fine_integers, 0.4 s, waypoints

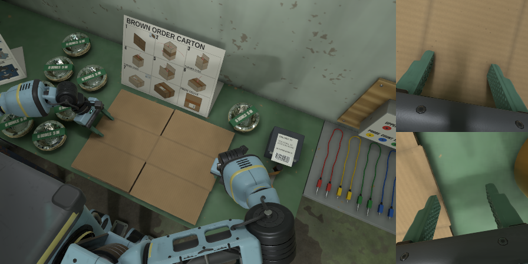R 397 -390 43, -1 1 -100, 0 -100 -1, 60. L 407 141 24, 0 -45 -89, -100 0 0, 70. Base. Camera 121 -407 1054, 37 17 -91, 41 -91 0
39674,-38974,4280,-31329,-5,178,6013,40750,14150,2369,19654,-19649,4651,7033,0,0,0

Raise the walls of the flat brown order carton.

39783,-38876,3579,-31338,5,163,6013,40802,16724,1624,19776,-19749,4513,7000,16,4,3
